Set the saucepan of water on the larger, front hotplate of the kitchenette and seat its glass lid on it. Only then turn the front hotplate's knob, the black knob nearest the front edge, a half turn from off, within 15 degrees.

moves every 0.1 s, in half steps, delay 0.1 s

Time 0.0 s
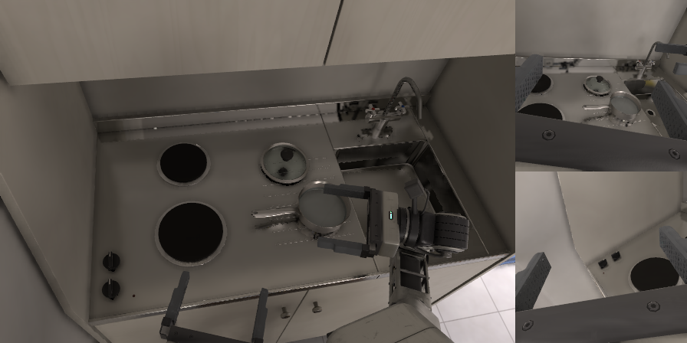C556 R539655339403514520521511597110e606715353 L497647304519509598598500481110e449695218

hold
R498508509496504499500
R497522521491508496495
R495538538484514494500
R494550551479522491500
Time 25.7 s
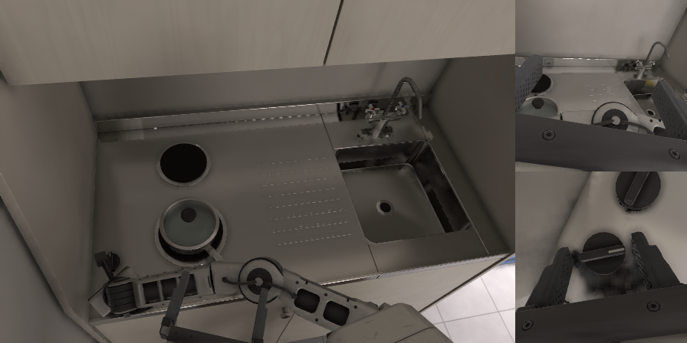C556 R424754335460585535566500575060e515689320 L497647304519509598598500481110e449695218

R500500502500482500500
R502498501500474500500
R504496501500470500500
R504496501500466500500
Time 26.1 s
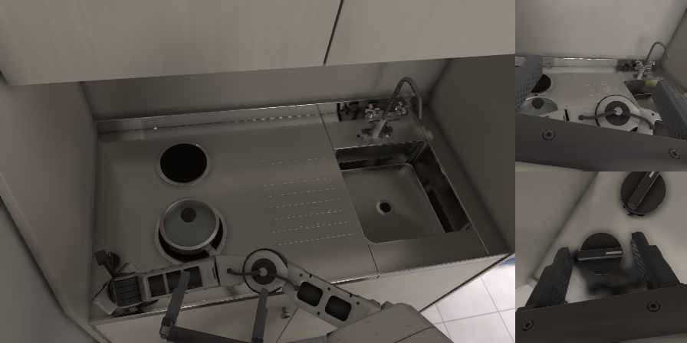C556 R424754335455585528552500586060e518687326 L497647304519509598598500481110e449695218

R505496503500466500500
R505496503500466500500
R504498501500466500500
R504500501500466500500
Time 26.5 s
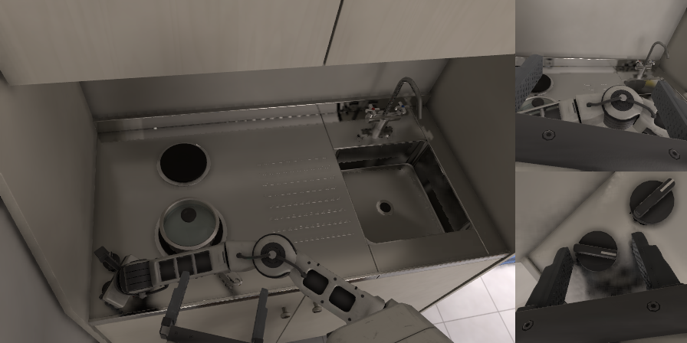C556 R425753336449585515528499596060e522687332 L497647304519509598598500481110e449695218

R505498503498466500500
R505498503498466500500
R504498501500466500500
R504500501500466500500
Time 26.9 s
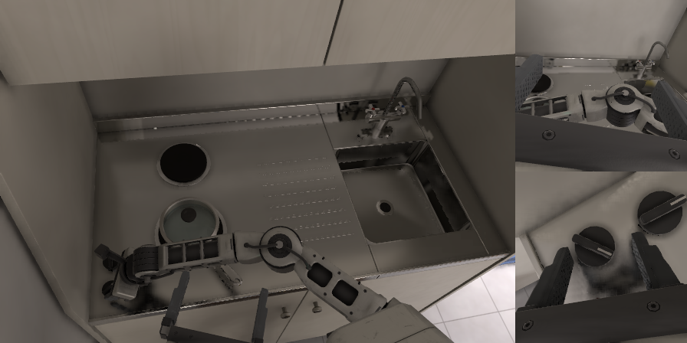C556 R426753336447585501503500600060e526690336 L497647304519510598598500481110e449695218

R505502503500466500486
R507504502500466500500
R506502501500466500485
R504500501500472500500
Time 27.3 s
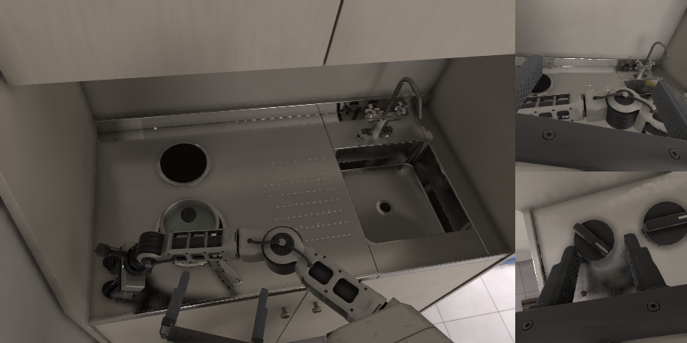C556 R427753337448585488478500597032e526694337 L497647304519510598598500481110e449695218

R502500500500478500500
hold
R500502500
hold
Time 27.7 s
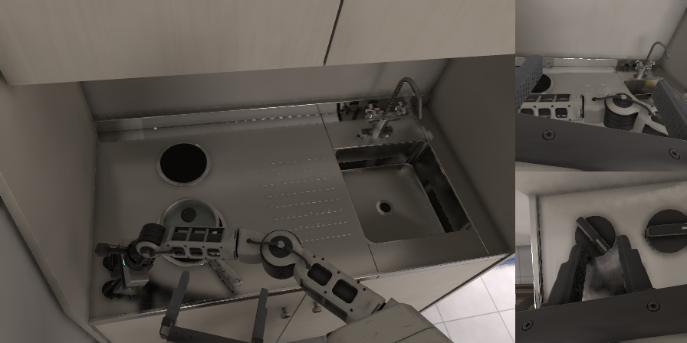C556 R428753337450585483468500595032e526695335 L497647304519509598598500481110e449695218

hold
R505502497
R511506493
R509504494500510500500
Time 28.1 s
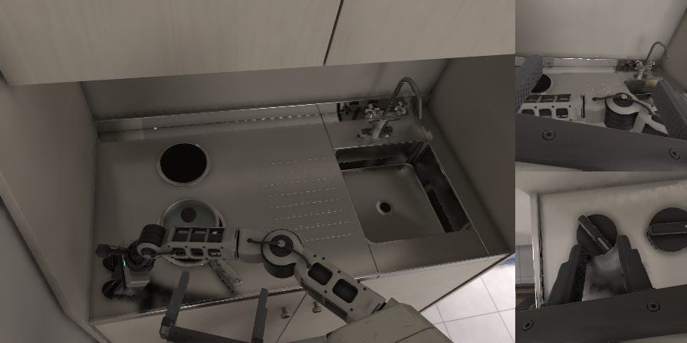C556 R429754336450585483468500595032e527695337 L497647304519509598598500481110e449695218

R505502495500520500500
R504500491502530500500
R505500488500534500500
R505498486500534500500
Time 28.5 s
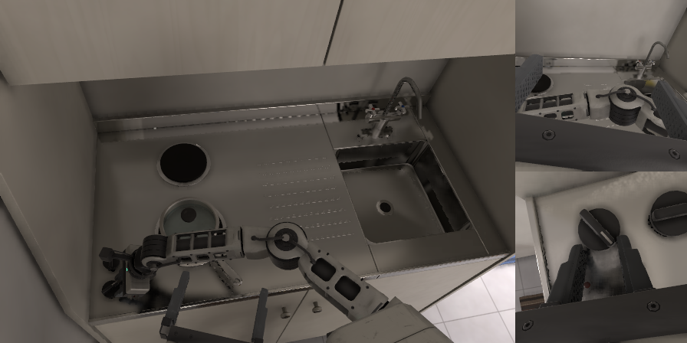C556 R430754335448585493485499599032e529693339 L497647304519510598598500481110e449695218

R503498487500534500500
R499500486500534500500
R499500486498534500500
R499500486498534500500
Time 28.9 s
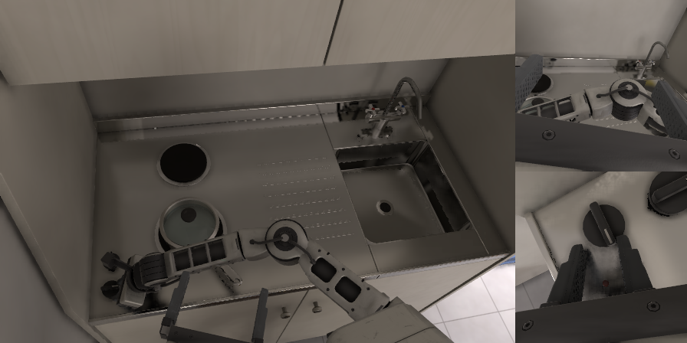C556 R430754332447585506510499599032e528688339 L497647304519509598598500481110e449695218

R497500486500534500500
R495500487500534500500
R493500489500534500500
R494500491500534500500
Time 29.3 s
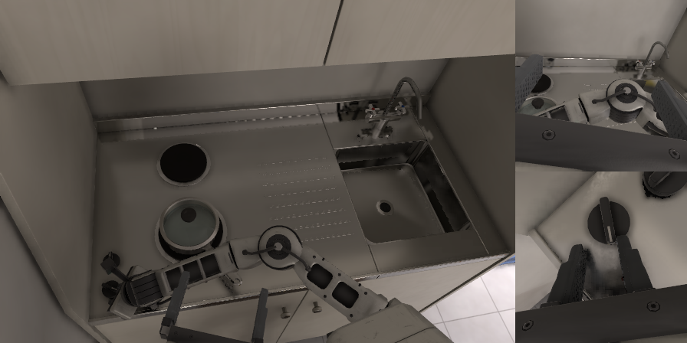C556 R429754329451585521538499592032e523685333 L497647304519510598598500481110e449695218

R491500490500534500500
R489500490500532500500
R489500490500532500500
R488500495500532500500
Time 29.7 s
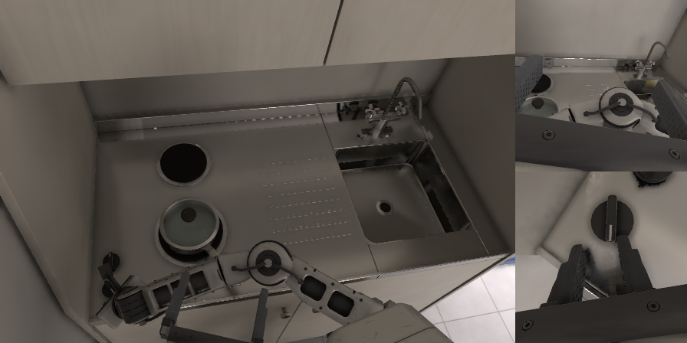C556 R427754327458585533560499580032e517686324 L497647304519510598598500481110e449695218

R488500495500532500500
R489500497500526500500
R493500496500518500500
R496500499
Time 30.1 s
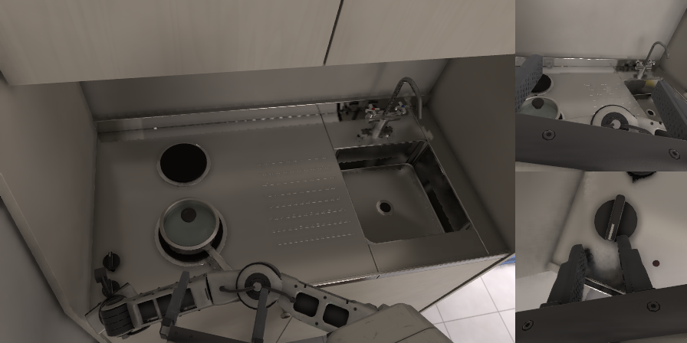C556 R425754326465585540575499566032e513689315 L497647304519509598598500481110e449695218

hold
hold
hold
R508484500
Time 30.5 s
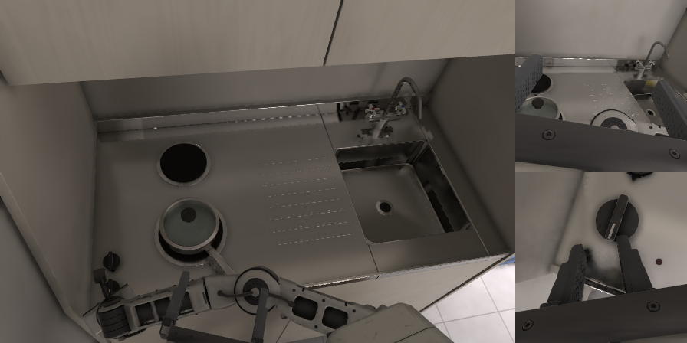C556 R425754326465585540575499566032e513689314 L497647304519509598598500481110e449695218

R516466498500500500514
R532446494500494500500e524438548
R546438487500484500521e538424563
R556436484500478500500e547426565
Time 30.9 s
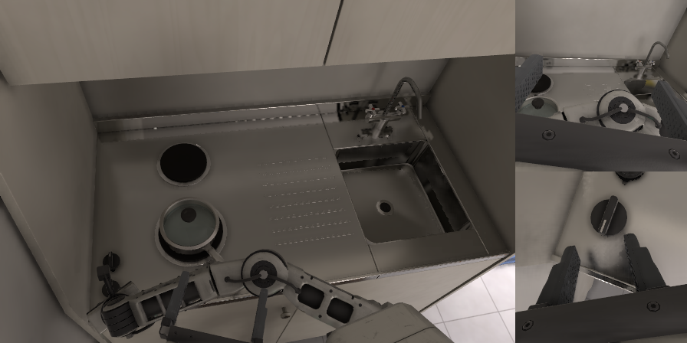C556 R431744325463584539571500570066e518677324 L496647304519509598598500481110e449695218

R557444482498476499509
R548456484498482499500
R532472488500486500500
R515486494
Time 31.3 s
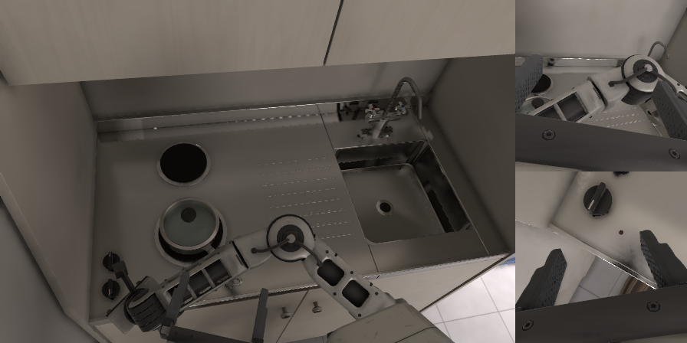C556 R441734321458584532561500579075e527667334 L497647304519509598598500481110e449695218

hold
hold
hold
hold
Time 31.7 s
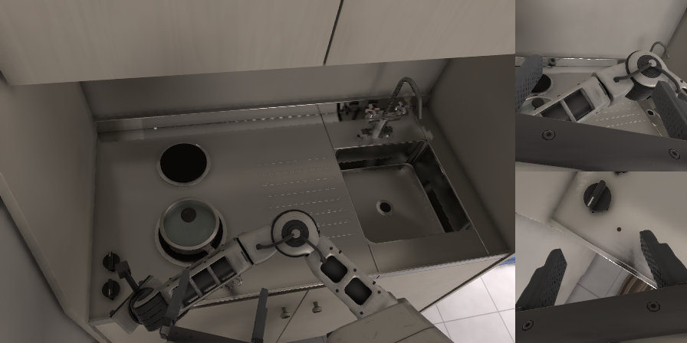C556 R442733321457585532560500580075e527666334 L497647304519509598598500481110e449695218

hold
hold
hold
hold
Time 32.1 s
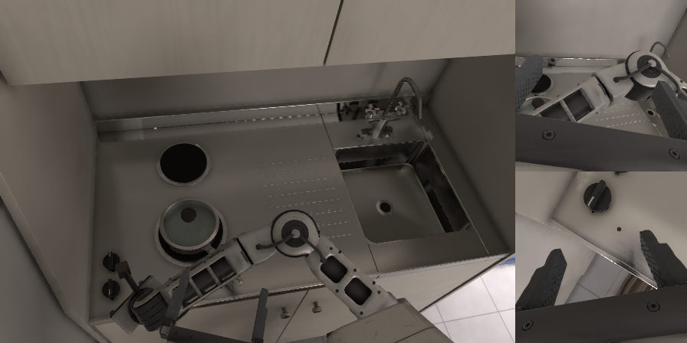C556 R442733321457585532560500580075e527667334 L497647304519509598598500481110e449695218

hold
hold
hold
hold
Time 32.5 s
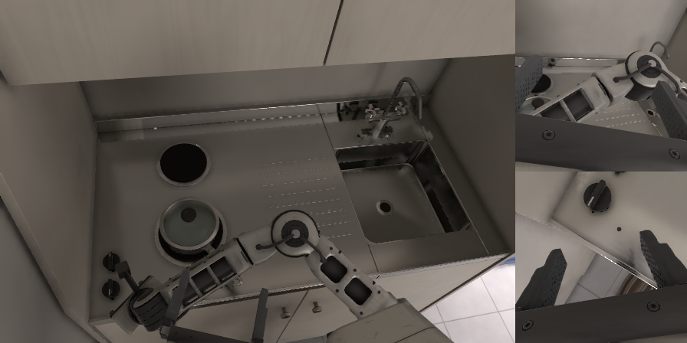C556 R442733321457585532560500580075e527667334 L497647304519509598598500481110e449695218

hold
hold
hold
hold
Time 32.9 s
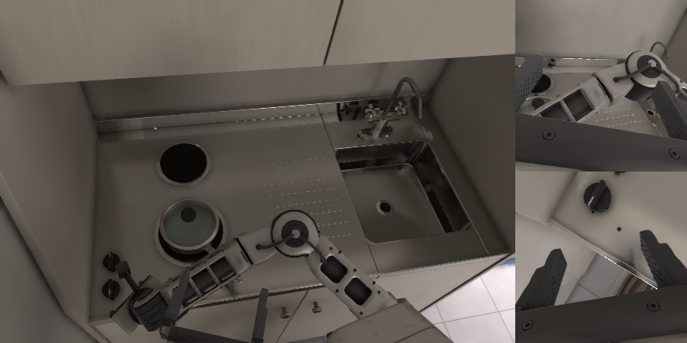C556 R442733321457585532560500580075e527667334 L497647304519509598598500481110e449695218

done
